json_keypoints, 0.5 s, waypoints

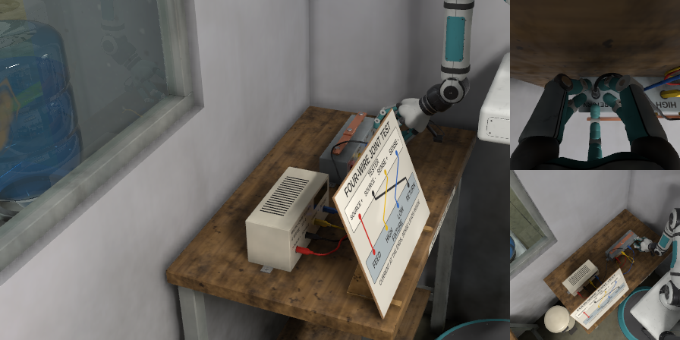R 480 -247 47, 73 0 -69, 55 59 59, 36, tips 0 -22 146, 21 -6 146, 13 18 146, -19 27 149, -21 -7 146. Base. Camera -11 1611 1069, 38 -77 -51, -91 -42 -5
{"arm": {"points": [392.7, -247.5, 129.6, 464.5, -263.8, 30.8, 495.5, -230.7, 63.9], "thumb": [0.0, -22.5, 146.5], "index": [20.9, -6.4, 146.2], "middle": [12.9, 18.0, 146.4], "ring": [-19.3, 27.5, 149.2], "little": [-21.3, -7.1, 146.4]}, "base": [0.0, 0.0, 0.000]}

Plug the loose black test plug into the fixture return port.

{"arm": {"points": [391.2, -247.1, 125.3, 469.4, -256.8, 33.3, 487.9, -237.1, 53.0], "thumb": [0.0, -12.5, 146.5], "index": [12.9, -4.0, 146.4], "middle": [7.2, 10.3, 146.6], "ring": [-10.4, 13.9, 146.5], "little": [-13.2, -4.4, 146.6]}, "base": [0.1, 0.0, 0.000]}
